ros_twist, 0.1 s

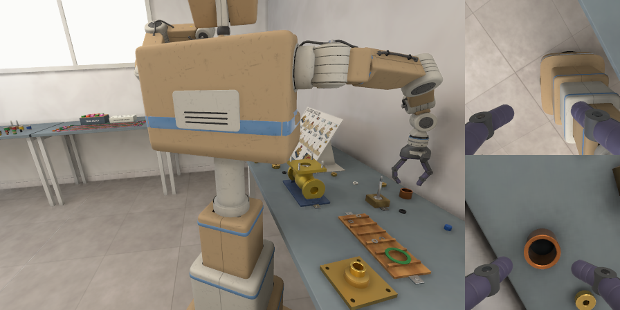R 377 -586 70, -1 1 -100, -8 100 1, 51, tips 0 -34 146, 0 33 146. L 342 223 361, 0 0 -100, 0 -100 0, 50, tips 0 33 146, 0 -33 147. Base. Camera -639 -312 504, 85 39 -34, 40 -91 -5

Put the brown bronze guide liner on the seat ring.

right_twist: {linear: {x: 0.004, y: 0.001, z: -0.115}, angular: {x: -0.03, y: -0.01, z: 0.00}}
right_gripper: {position: 0.051}
right_thumb: {thumb_x: 0.000, thumb_y: 0.000, thumb_z: 0.000}
right_index: {index_x: 0.000, index_y: 0.000, index_z: 0.000}
left_twist: {linear: {x: 0.000, y: 0.000, z: 0.000}, angular: {x: 0.00, y: 0.00, z: 0.00}}
left_gripper: {position: 0.049}
left_thumb: {thumb_x: 0.000, thumb_y: 0.000, thumb_z: 0.000}
left_index: {index_x: 0.000, index_y: 0.000, index_z: 0.000}
cmd_vel: {linear: {x: 0.000, y: 0.000}, angular: {z: 0.00}}
